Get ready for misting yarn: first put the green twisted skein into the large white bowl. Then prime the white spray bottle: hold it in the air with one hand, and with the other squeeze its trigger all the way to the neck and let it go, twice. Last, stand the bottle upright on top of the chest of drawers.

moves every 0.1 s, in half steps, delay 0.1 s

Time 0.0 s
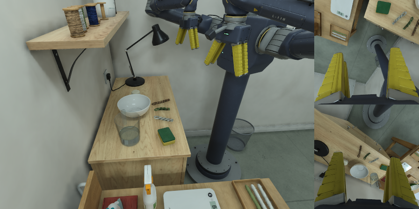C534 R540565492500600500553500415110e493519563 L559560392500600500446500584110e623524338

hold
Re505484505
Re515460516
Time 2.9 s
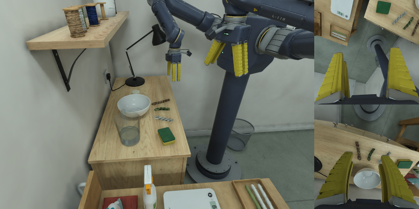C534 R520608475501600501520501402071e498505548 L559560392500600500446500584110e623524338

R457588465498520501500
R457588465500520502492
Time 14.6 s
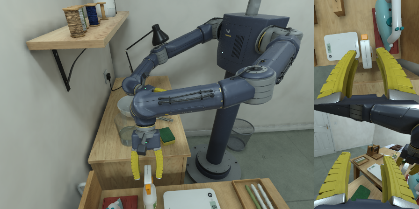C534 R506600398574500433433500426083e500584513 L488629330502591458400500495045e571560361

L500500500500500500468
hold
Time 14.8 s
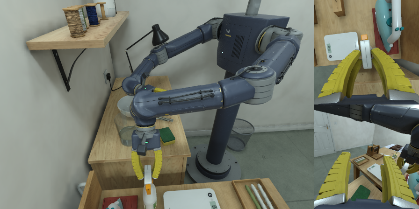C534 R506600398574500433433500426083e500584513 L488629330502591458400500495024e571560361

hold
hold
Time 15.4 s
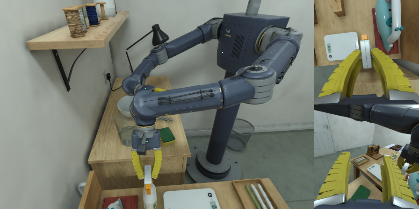C534 R506600398574500433433500426083e500584513 L488629330502591458400500495021e571560361

L501486502
L503466505
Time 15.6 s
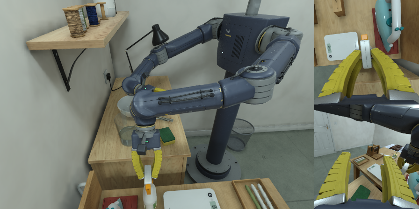C534 R506600398574500433433500426083e500584513 L488629330502591458400500495021e571560361

L504436507
L509414514
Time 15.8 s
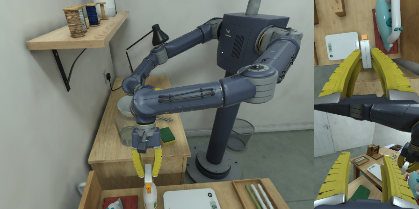C534 R506600398574500433433500426083e500584513 L488626331502591458400500495021e572558360

L510400517e515444487
L512398519500502500500
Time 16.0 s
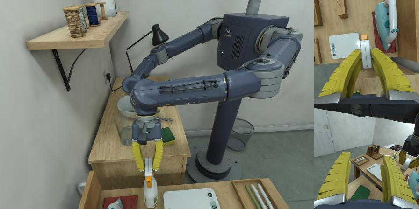C534 R506600398574500433433500426083e500584513 L489617332502591458400500495021e573552358

L516402528500506500500
L523408540500512498500
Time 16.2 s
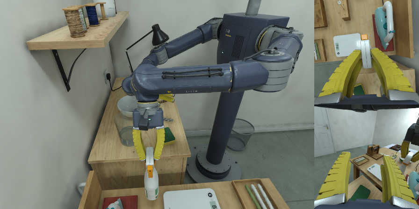C534 R506600398574500433433500426083e500584513 L490606334501591457400499496021e576546357

L532422555500520498500
L540438567500526500500
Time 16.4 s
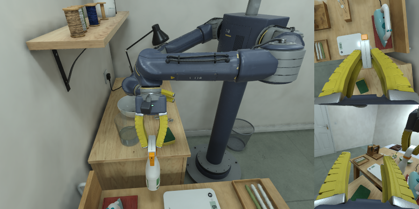C534 R506600398574500433433500426083e500584513 L493597338499590457400500500021e579539355

L548458577500530500500
L551474582500534498500
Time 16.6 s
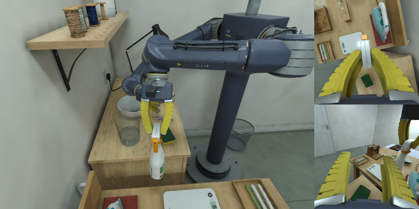C534 R506600398574500433433500426083e500584513 L497590346495590457401499510021e584534352

L552488586500538498500
L554494587502540499500e538502478
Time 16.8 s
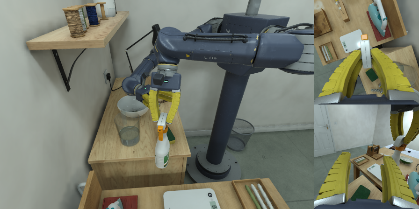C534 R506600398574500433433500426083e500584513 L503587355489590458403499523021e590532349

L553496589502540499500
L552498586502538499500
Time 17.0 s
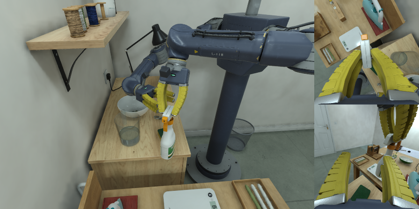C534 R506600398574500433433500426083e500584513 L508586364483590460407500538021e594532347

L549498581500536498500
L543498572500534498500
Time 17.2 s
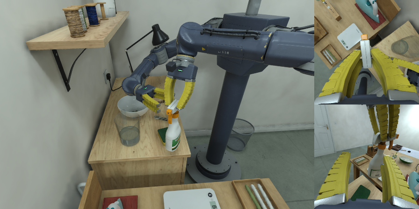C534 R506600398574500433433500426083e500584513 L514587374478590463414500551021e597532345

L530498554500524498500
L520498536502516500500
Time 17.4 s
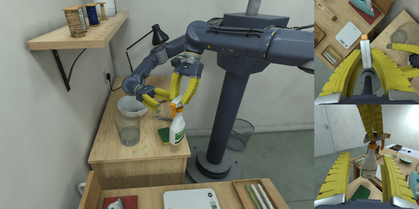C534 R506600398574500433433500426083e500584513 L519587382474590466421500561021e599531345

L510498519
hold
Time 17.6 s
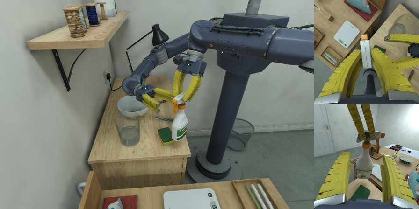C534 R506600398574500433433500426083e500584513 L521587386472590468425500566021e600531344

hold
hold
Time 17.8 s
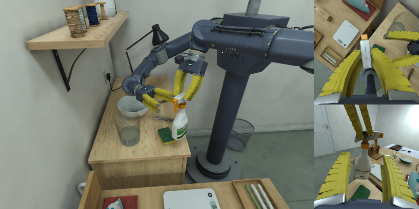C534 R506600398574500433433500426083e500584513 L522587386471591469426499567021e600531344

R511500490
R521500480
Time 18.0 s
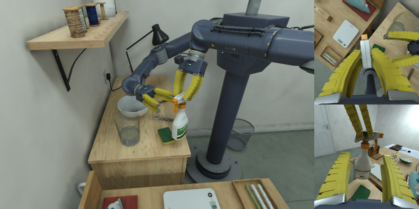C534 R506600398574500433433500426083e500584513 L522587386471591469426500567021e600531344

R536500467500502500500
R545500459500502500497
